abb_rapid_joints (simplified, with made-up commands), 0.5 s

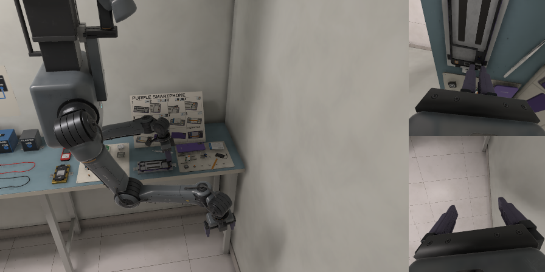R joints 18 -5 17 84 38 -99 34, 515 -317 56, 11 24 -97, 99 5 13, 94. L joints -14 -2 4 113 -37 -91 32, 371 216 36, 16 0 -99, 1 100 0, 12. Torso joints 562. Base. Camera 239 -1137 1106, 19 80 -56, 98 -21 3
T_ROB_R: MoveAbsJ [17.7,-4.6,16.7,84.0,37.9,-99.1,33.7], v10, fine, tool0;
T_ROB_R: g_MoveTo 94.0;
T_ROB_L: MoveAbsJ [-13.6,-2.1,4.1,113.4,-37.3,-90.9,31.9], v10, fine, tool0;
T_ROB_L: g_MoveTo 12.0;
Set_torso [561.6];
Set_base [0.0,0.0,0.0];

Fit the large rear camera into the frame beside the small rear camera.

T_ROB_L: MoveAbsJ [-14.3,-0.9,3.4,113.1,-37.1,-88.7,32.8], v10, fine, tool0;
T_ROB_L: g_MoveTo 9.7;
